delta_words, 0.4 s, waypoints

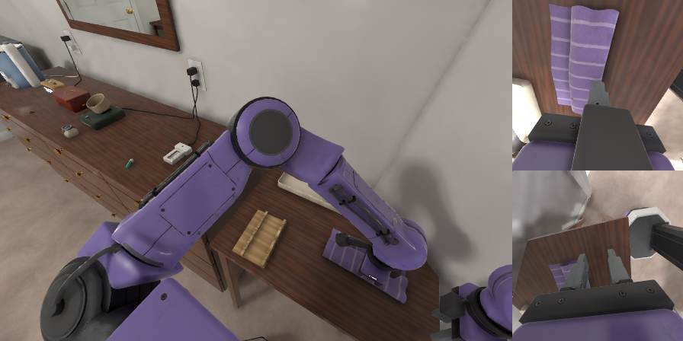R 385 540 77, 0 100 0, -55 0 -84, 38. L 286 582 208, 8 99 12, -57 14 -81, 0. Base. Camera 631, 0 71 71, 100 0 0

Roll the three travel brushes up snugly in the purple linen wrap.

R right 0 L down 5 tipaway 0 open 1 B500500500
